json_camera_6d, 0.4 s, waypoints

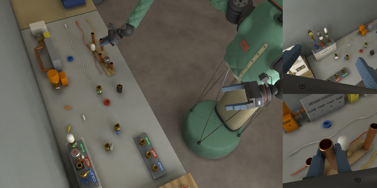R -273 -350 1800, -87 33 36, -11 -86 50, 21. L 330 14 1022, -95 15 29, 15 -58 80, 110. Base. Camera 1523, 6 -51 -86
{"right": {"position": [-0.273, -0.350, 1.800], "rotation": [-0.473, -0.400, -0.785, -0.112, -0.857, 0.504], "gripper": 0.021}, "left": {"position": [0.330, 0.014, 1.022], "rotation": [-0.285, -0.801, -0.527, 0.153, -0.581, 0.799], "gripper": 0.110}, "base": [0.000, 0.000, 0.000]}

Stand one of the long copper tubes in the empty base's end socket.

{"right": {"position": [-0.240, -0.340, 1.707], "rotation": [-0.464, -0.366, -0.807, -0.191, -0.848, 0.494], "gripper": 0.000}, "left": {"position": [0.330, 0.015, 1.022], "rotation": [-0.284, -0.800, -0.528, 0.153, -0.581, 0.799], "gripper": 0.110}, "base": [0.000, 0.000, 0.000]}
